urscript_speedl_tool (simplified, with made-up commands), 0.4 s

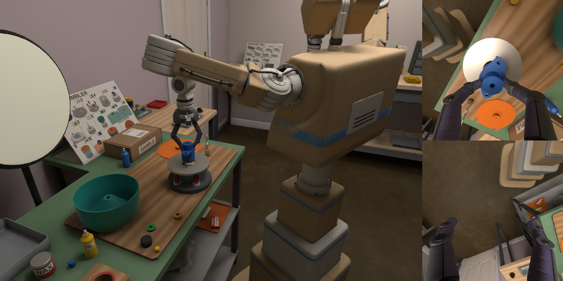R 483 339 1322, 0 100 0, -80 0 -60, 126, tips 0 -74 146, 0 74 147. L -96 463 901, 0 100 0, -97 0 -24, 31, tips 0 24 145, 0 -24 146. Base. Camera 1495, -1 45 90, 100 1 0

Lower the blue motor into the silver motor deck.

right: speedl(in_tool([0.000, 0.000, 0.000, 0.00, 0.00, 0.00]), a=5)
right: rq_move(0)
right: set_thumb([0.000, 0.000, 0.000])
right: set_index([0.000, 0.000, 0.000])
left: speedl(in_tool([0.000, 0.003, 0.034, 0.00, 0.00, -0.04]), a=5)
left: rq_move(222)
left: set_thumb([0.000, 0.000, 0.000])
left: set_index([0.000, 0.000, 0.000])
set_base([0.000, 0.000, 0.000])
